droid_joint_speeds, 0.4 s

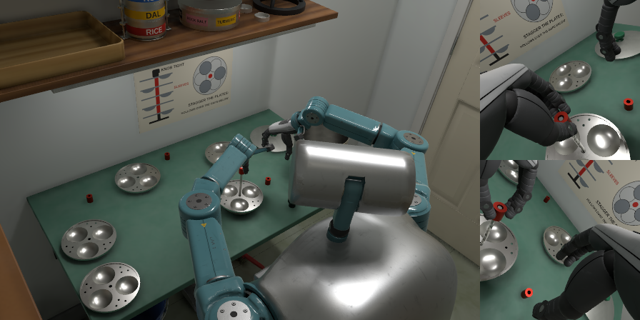R joints 89 61 -72 93 74 -62 18, 600 -335 182, 0 0 -100, 97 26 0, 70, tips 15 5 124, 21 89 126, 4 89 125. L joints 95 -17 -88 45 59 -52 67, 614 -206 159, -2 -33 -94, -98 18 -5, 14, tips 16 -32 125, 21 -60 125, 4 -62 126. Torso joints 248. Base. Camera -206 500 1042, 60 -51 -62, -61 -79 6

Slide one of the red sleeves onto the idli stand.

[0.00, 0.00, 0.00, 0.00, 0.00, 0.00, 0.00, 0.27, 0.000, 0.000, 0.000, 0.000, 0.000, 0.000, 0.000, 0.000, 0.000, -0.22, -0.07, -0.19, -0.20, -0.08, 0.27, 0.03, 0.88, 0.000, 0.000, 0.000, 0.000, 0.000, 0.000, 0.000, 0.000, 0.000, 0.000, 0.000, 0.000, 0.000]
